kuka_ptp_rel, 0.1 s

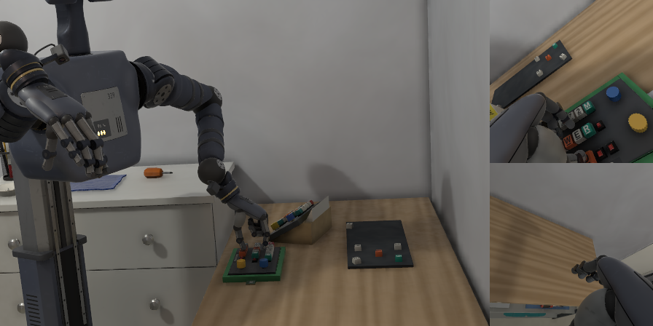R joints 36 100 -15 117 -88 72 -155, 434 -429 442, 0 0 -100, 100 0 0, 96, tips 15 -12 123, 21 106 124, 4 106 125, -13 107 122, -28 104 102. L joints -36 73 -24 135 -8 -62 102, 276 331 50, -1 -7 -100, -90 -42 3, 21, tips 14 -22 124, 15 -72 125, 6 -44 74, -10 -40 66, -21 -39 59. Torso joints 793. Base. Camera 1296 -1282 675, -53 83 -21, 85 52 -7

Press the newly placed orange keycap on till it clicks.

R: PTP_REL {A1 -0.30, A2 -0.34, A3 0.70, A4 -0.03, A5 -0.15, A6 0.51, A7 0.08}
L: PTP_REL {A1 0.18, A2 0.01, A3 -0.46, A4 -0.48, A5 -0.33, A6 0.41, A7 0.36}
L: GRIP(21.1)
SET_torso({t1 -0.8})
